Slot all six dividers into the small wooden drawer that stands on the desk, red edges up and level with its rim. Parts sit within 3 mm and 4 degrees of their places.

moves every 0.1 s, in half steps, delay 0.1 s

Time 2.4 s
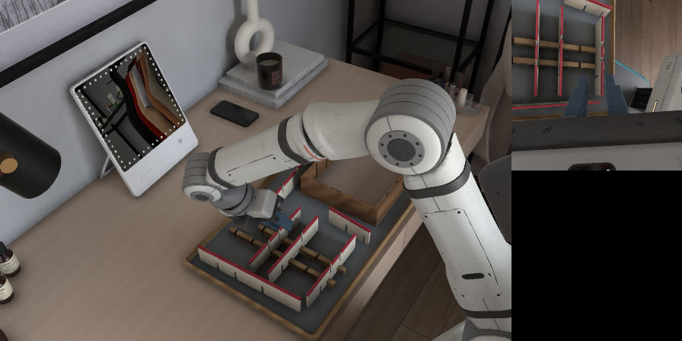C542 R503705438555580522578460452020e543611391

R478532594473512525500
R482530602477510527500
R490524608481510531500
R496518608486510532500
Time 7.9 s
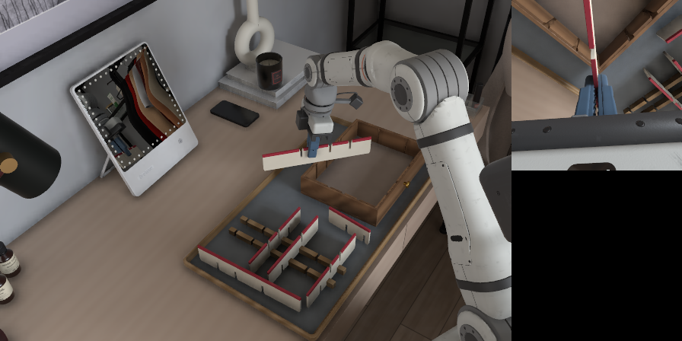C542 R523723511488599498517500402003e561625433

R526500502500540500500
R528498503501538498500
R528498503500538497500
R528500503500540500500
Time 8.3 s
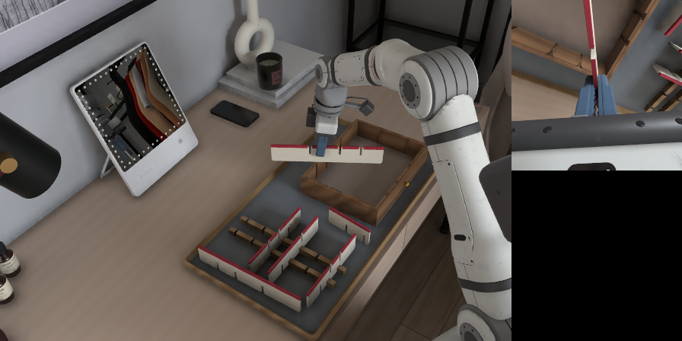C542 R529723512489599502485500401003e564623432

R528500503500540500500
R528498503500540500500
R528498503500538500500
R528500503500538500500
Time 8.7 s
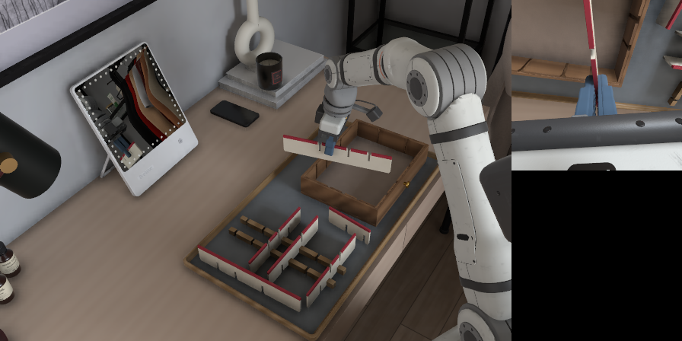C542 R534723512490599505461500408003e566622431

R528500503500540500500
R528498503500540500500
R528500503500538500500
R529500502500538500500
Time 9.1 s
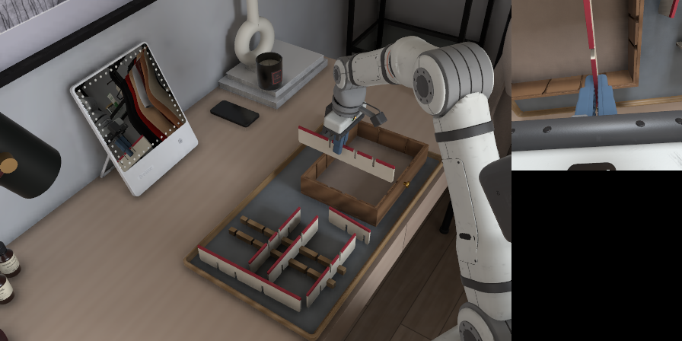C542 R540723513491599508433500425003e568620430

R528500503500540500500
R528498503500540500500
R528498503500540500500
R529500502500540500500
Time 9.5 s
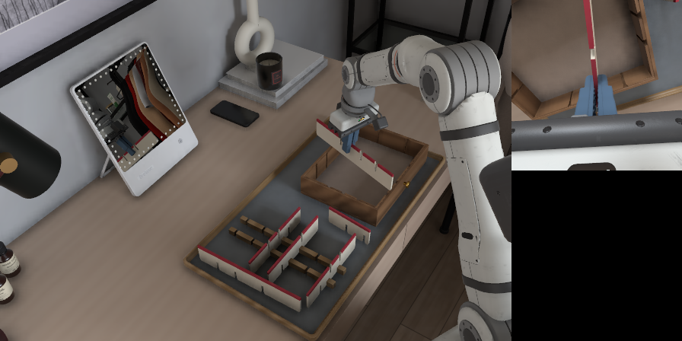C542 R546723514493599510417500444003e570619430

R529500502498538499500
R526500502498538499500
R528498503500540500500
R529498502500540500500
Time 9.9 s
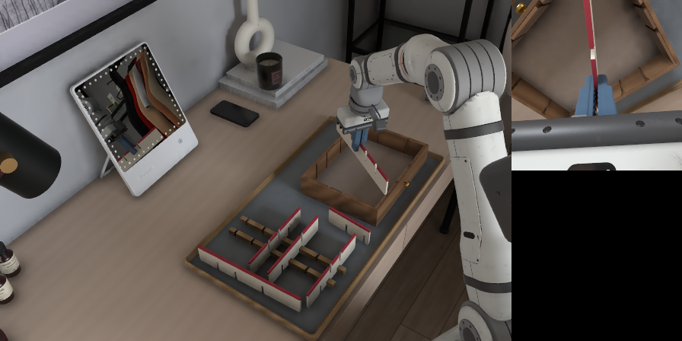C542 R552723515497599511404500473003e572619429

R529498502500538500500
R528500503500538500500
R528500503501540498500
R529500502501540498500
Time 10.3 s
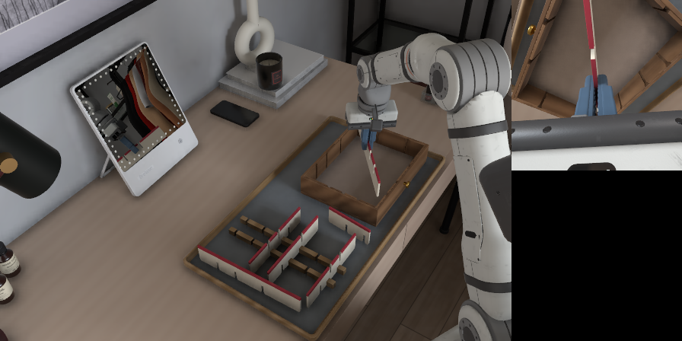C542 R557723515500599511400500498003e574619429

R527498501500540500500
R529498502500538500500
R528500503500538500500
R526504502500538500500
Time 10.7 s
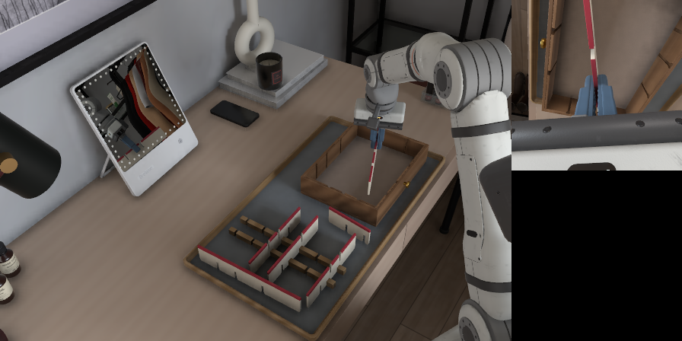C542 R563723516503599511404500527003e576619430

R526508502500536500500
R524512501500532500500
R517516501500526500500
R513518500500518500500
